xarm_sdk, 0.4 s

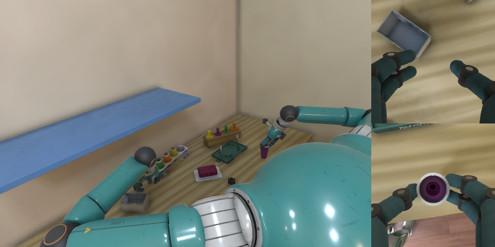R 467 -308 130, 42 7 -90, 18 -98 0, 30, tips 0 -25 145, 12 23 147, -12 21 146. L 490 309 162, 47 2 -88, -2 -100 -3, 43, tips 0 30 145, 12 -30 147, -12 -29 147. Base. Camera -176 367 745, 83 -33 -45, -42 -90 -12
right.set_servo_cartesian([467.3, -308.2, 129.6, 179.8, -25.4, 10.3])
right.set_gripper_position(199)
right.move_thumb(0.0, -24.5, 145.0)
right.move_index(11.5, 22.9, 146.7)
right.move_middle(-11.5, 21.4, 146.5)
left.set_servo_cartesian([489.5, 308.7, 162.1, -178.1, -28.0, -2.2])
left.set_gripper_position(287)
left.move_thumb(0.0, 30.3, 145.2)
left.move_index(11.5, -29.5, 146.6)
left.move_middle(-11.5, -29.1, 146.7)
base.move(0.0, 0.0, 0.0)

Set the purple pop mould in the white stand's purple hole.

right.set_servo_cartesian([468.0, -307.5, 185.6, 179.9, -25.4, 10.4])
right.set_gripper_position(101)
right.move_thumb(0.0, -10.9, 140.6)
right.move_index(11.5, 11.9, 143.1)
right.move_middle(-11.5, 11.1, 143.2)
left.set_servo_cartesian([489.5, 308.7, 162.5, -178.1, -28.0, -2.2])
left.move_thumb(0.0, 30.4, 145.2)
left.move_index(11.5, -29.3, 146.5)
left.move_middle(-11.5, -29.2, 146.7)
